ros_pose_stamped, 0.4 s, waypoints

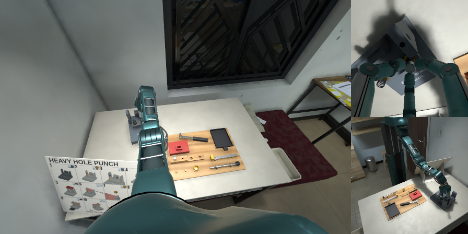R 688 -123 110, 0 0 -100, -98 -22 0, 20, tips 0 -17 152, 16 9 152, -16 9 152. Base. Head -26 50. Camera 99 -34 775, 57 -29 -77, -44 -90 0
pose: {position: {x: 0.6875, y: -0.1226, z: 0.1101}, orientation: {x: -0.781, y: 0.624, z: 0.000, w: 0.001}}
gripper: {position: 0.0197}
thumb: {thumb_x: 0.0000, thumb_y: -0.0170, thumb_z: 0.1520}
index: {index_x: 0.0161, index_y: 0.0093, index_z: 0.1521}
middle: {middle_x: -0.0163, middle_y: 0.0094, middle_z: 0.1519}
base: {forward: 0.0000, left: 0.0000, turn_left: 0.000}
head: {pan: -0.461, tilt: 0.874}

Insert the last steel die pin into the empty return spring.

pose: {position: {x: 0.6849, y: -0.1341, z: 0.1827}, orientation: {x: -0.782, y: 0.624, z: -0.001, w: -0.003}}
gripper: {position: 0.0339}
thumb: {thumb_x: 0.0000, thumb_y: -0.0246, thumb_z: 0.1523}
index: {index_x: 0.0212, index_y: 0.0126, index_z: 0.1521}
middle: {middle_x: -0.0219, middle_y: 0.0127, middle_z: 0.1518}
base: {forward: 0.0000, left: 0.0000, turn_left: 0.001}
